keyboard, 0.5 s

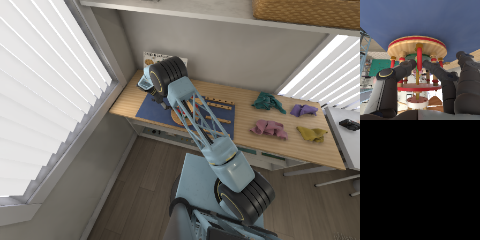R -62 800 616, 70 70 -13, 22 -4 97, 13, tips 0 -21 176, 30 96 176, 0 16 178, -30 97 176. Base. Camera 898, 0 86 51, 100 0 0

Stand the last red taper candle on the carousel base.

> a52 r42 w14 z37 thumb 0 -16 0 index 0 28 -18 middle 0 18 0 ring 0 23 -15
